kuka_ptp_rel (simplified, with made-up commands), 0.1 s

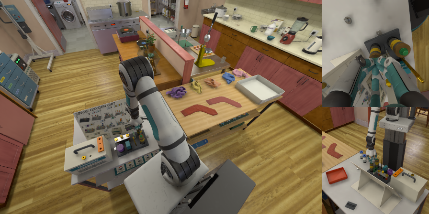R joints 3 43 116 -1 21 -91, 511 -24 157, 0 0 -100, 2 100 0, 6, tips 0 -10 146, 10 -3 146, 6 9 146, -7 9 146, -10 -3 147. Torso joints 896. Base. Camera 4 139 1018, 50 -40 -77, -62 -79 0

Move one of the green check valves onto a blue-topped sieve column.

PTP_REL {A1 0.00, A2 -0.64, A3 0.19, A4 0.01, A5 0.46, A6 -0.01}
GRIP(0.0)
SET_thumb({thumb_x 0.0, thumb_y -1.2, thumb_z 0.9})
SET_index({index_x 1.2, index_y -0.2, index_z 1.4})
SET_middle({middle_x 1.5, middle_y 1.7, middle_z 1.3})
SET_ring({ring_x -1.0, ring_y 1.4, ring_z 1.6})
SET_little({little_x -1.5, little_y -0.4, little_z 1.4})
